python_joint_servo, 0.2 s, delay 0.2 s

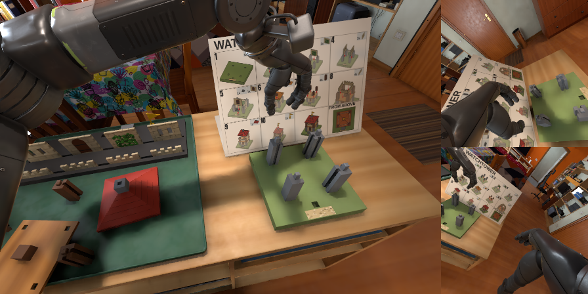R joints 150 81 -78 100 -79 104 -169, 429 -431 307, 0 0 -100, 98 22 0, 96, tips 15 -12 123, 21 106 124, 4 106 125, -13 107 122, -28 104 102. L joints 130 20 -91 84 101 -62 14, 591 -46 179, -1 0 -100, -60 80 0, 39, tips 15 -20 124, 24 -74 126, 6 -74 125, -10 -40 65, -22 -40 58. Torso joints 87. Base. Camera 251 14 419, 65 16 -74, 17 -98 -6
right.servo_j([2.623, 1.416, -1.355, 1.742, -1.378, 1.812, -2.951])
right.gripper.move(0.096)
right.move_thumb(0.015, -0.012, 0.123)
right.move_index(0.021, 0.106, 0.124)
right.move_middle(0.004, 0.106, 0.125)
right.move_ring(-0.013, 0.107, 0.122)
right.move_little(-0.028, 0.104, 0.102)
left.servo_j([2.262, 0.341, -1.582, 1.464, 1.760, -1.079, 0.240])
left.gripper.move(0.039)
left.move_thumb(0.015, -0.020, 0.124)
left.move_index(0.024, -0.074, 0.126)
left.move_middle(0.006, -0.074, 0.125)
left.move_ring(-0.010, -0.040, 0.065)
left.move_little(-0.022, -0.040, 0.058)
torso.move(0.087)
base.move(0.000, 0.000, 0.000)

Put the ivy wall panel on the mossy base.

right.servo_j([2.623, 1.417, -1.355, 1.741, -1.379, 1.812, -2.953])
left.servo_j([2.335, 0.598, -1.687, 1.720, 1.616, -1.090, 0.555])
left.move_ring(-0.010, -0.041, 0.066)
left.move_little(-0.021, -0.039, 0.060)
